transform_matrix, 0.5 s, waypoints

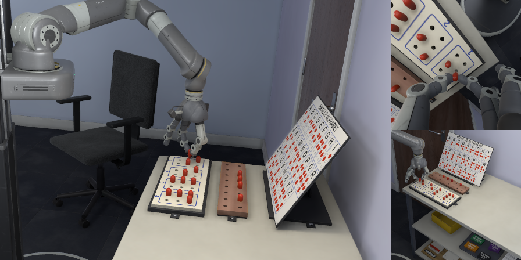R 548 -87 889, 0 0 -100, -44 90 0, 9, tips 0 -19 175, 30 97 175, 0 14 178, -30 97 175. Camera 199 -1419 1426, 25 91 -32, 97 -24 7
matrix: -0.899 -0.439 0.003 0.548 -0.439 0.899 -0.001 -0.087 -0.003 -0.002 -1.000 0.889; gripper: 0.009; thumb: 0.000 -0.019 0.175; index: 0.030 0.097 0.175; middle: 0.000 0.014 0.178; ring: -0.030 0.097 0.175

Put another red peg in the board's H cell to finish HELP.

matrix: -0.900 -0.437 -0.002 0.546 -0.437 0.900 0.000 -0.086 0.002 0.001 -1.000 0.883; gripper: 0.000; thumb: 0.000 -0.008 0.171; index: 0.030 0.095 0.176; middle: 0.000 -0.002 0.171; ring: -0.030 0.094 0.176
